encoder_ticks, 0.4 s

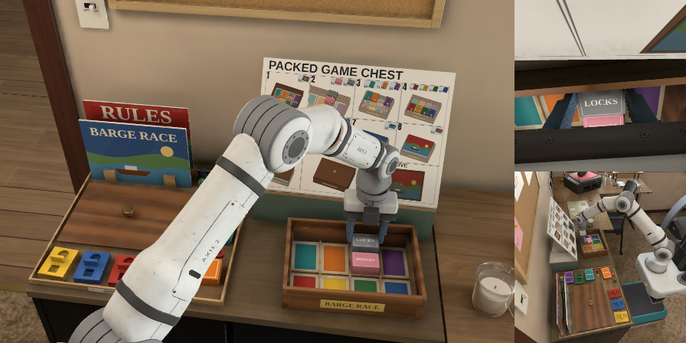R joints 38 48 83 -1 50 -40, 553 -384 48, -2 0 -100, 5 -100 0, 58. Torso joints 438. Base. Camera -395 -282 1007, 76 12 -64, 15 -99 0
2477,2597,2991,2037,2612,1592,58,438,0,0,2048

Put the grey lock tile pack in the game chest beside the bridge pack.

2477,2608,2993,2037,2599,1592,48,439,0,0,2048
